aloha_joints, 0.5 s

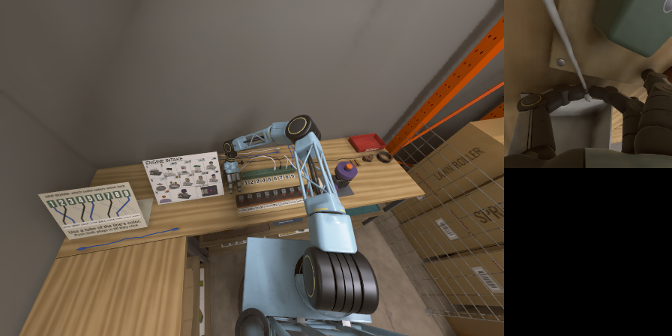R joints 1 83 51 79 133 -56 22, 632 401 13, -34 13 -93, -80 -55 22, 5, tips 0 -17 158, 30 99 174, 0 11 162, -30 94 177. Torso joints 661. Base. Head 3 53. Camera 14 207 1004, 60 3 -80, 5 -100 0
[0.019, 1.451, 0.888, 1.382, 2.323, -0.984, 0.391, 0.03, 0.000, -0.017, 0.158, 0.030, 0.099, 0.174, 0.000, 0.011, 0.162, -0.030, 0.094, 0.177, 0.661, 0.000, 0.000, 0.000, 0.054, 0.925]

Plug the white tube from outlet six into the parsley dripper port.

[0.031, 1.449, 0.886, 1.407, 2.308, -0.943, 0.393, 0.20, 0.000, -0.028, 0.157, 0.030, 0.123, 0.157, 0.000, 0.026, 0.160, -0.030, 0.122, 0.159, 0.661, 0.000, 0.000, 0.000, 0.054, 0.925]
